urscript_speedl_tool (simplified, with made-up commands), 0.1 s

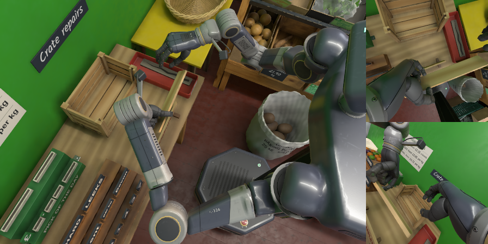R -12 754 532, -46 87 -16, -85 -49 -18, 26, tips 15 26 125, 24 67 125, 6 67 125, -10 40 66, -22 39 60. L -13 820 370, 76 63 17, 65 -71 -27, 22, tips 17 -21 107, 17 -71 108, 6 -45 63, -10 -43 56, -22 -42 51. Camera 1883, 5 92 39, 100 -6 0

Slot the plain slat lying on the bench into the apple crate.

right: speedl(in_tool([0.189, -0.044, -0.004, -0.48, -0.02, 0.50]), a=5)
right: rq_move(188)
right: set_thumb([0.000, 0.000, 0.000])
right: set_index([0.000, 0.000, 0.000])
right: set_middle([0.000, 0.000, 0.000])
right: set_ring([0.000, 0.000, 0.000])
right: set_little([0.000, 0.000, 0.000])
left: speedl(in_tool([0.000, 0.000, 0.000, 0.00, 0.00, 0.00]), a=5)
left: rq_move(237)
left: set_thumb([0.000, 0.000, 0.000])
left: set_index([0.000, 0.000, 0.000])
left: set_middle([0.000, 0.000, 0.000])
left: set_ring([0.000, 0.000, 0.000])
left: set_little([0.000, 0.000, 0.000])
